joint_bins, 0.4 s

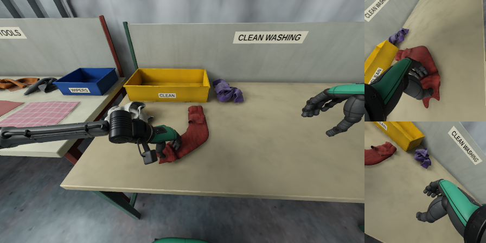R joints 50 112 -28 127 98 -55 23, 440 -359 1001, 0 1 -100, 100 10 0, 59, tips 15 10 124, 21 84 126, 4 84 126, -12 85 122, -28 87 109. L joints 98 60 -100 130 62 -45 31, 435 67 838, 3 -4 -100, -66 75 -5, 43, tips 15 -17 125, 21 -74 125, 4 -75 125, -13 -75 122, -28 -74 109. Torso joints 184. Base. Head 3 32. Camera 176 4 1234, 73 4 -68, 5 -100 -1

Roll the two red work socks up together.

128 128 128 128 128 128 128 158 128 128 128 128 128 128 128 128 128 128 128 128 128 128 128 127 126 129 126 127 129 129 76 128 124 128 128 133 128 128 133 128 128 133 128 128 133 128 128 128 128 128 128 128
